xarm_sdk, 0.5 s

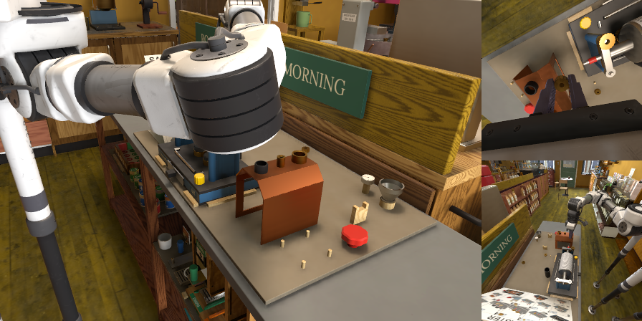R 564 66 204, 0 0 -100, -8 100 0, 23. Base. Camera 395 -601 494, 22 86 -46, 97 -24 2
arm.set_servo_cartesian([563.9, 66.5, 203.5, -179.7, -0.1, -175.1])
arm.set_gripper_position(178)
base.move(0.0, 0.0, 0.0)

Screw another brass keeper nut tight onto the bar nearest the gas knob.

arm.set_servo_cartesian([576.3, 160.0, 191.7, -180.0, 0.2, -149.5])
arm.set_gripper_position(2)
base.move(-0.1, 0.0, 0.0)
